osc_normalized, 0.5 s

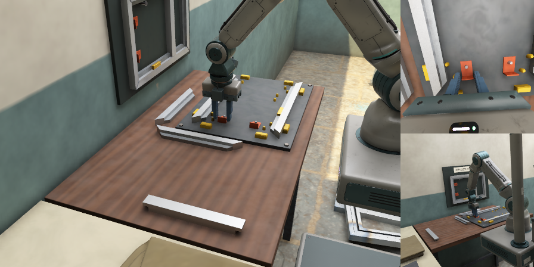R 538 -4 35, -1 -11 -99, -100 4 0, 33. Camera 221 1032 588, 31 -81 -50, -94 -35 -1

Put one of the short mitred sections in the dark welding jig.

[0.398, -0.142, 0.187, 0.062, 0.002, 0.002, -0.02]
